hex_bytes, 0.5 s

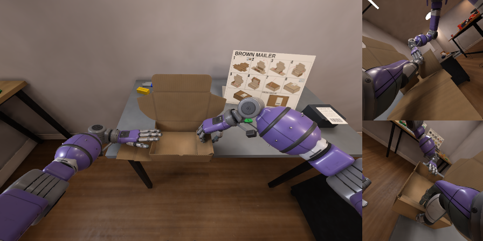R 120 481 309, -1 100 0, -99 -1 12, 27, tips 14 26 125, 21 68 126, 4 68 125, -12 68 122. L -161 552 320, 63 78 3, -78 63 0, 30, tips 55 -104 75, 25 -144 96, 4 -153 102, -18 -144 98. Base. Head 0 49. Camera 1370, 0 75 66, 100 0 0

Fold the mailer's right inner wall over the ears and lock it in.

7FC80093A800800800BA58008008008008008008008008007F37FD801800800800800800800D9A8008008008198117FE80080080080E7FA804800800800800800
